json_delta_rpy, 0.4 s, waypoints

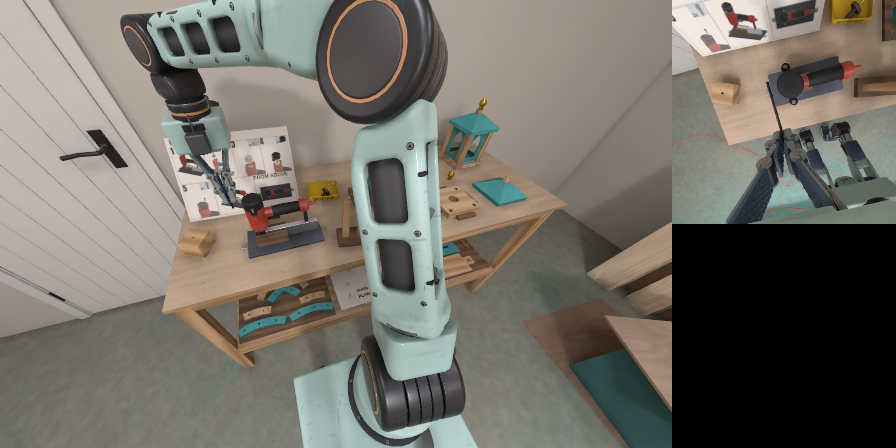R 471 233 284, 0 0 -100, 1 -100 0, 3. Base. Camera -4 111 619, 66 -20 -72, -30 -96 0

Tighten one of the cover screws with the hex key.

{"arm": {"position": {"x": 101.2, "y": -26.0, "z": -12.9}, "rotation": {"roll": 0.0, "pitch": -0.2, "yaw": 0.4}, "grip": 0.00}, "base": {"forward": 0.0, "left": 0.1, "turn_left": 0.0}}
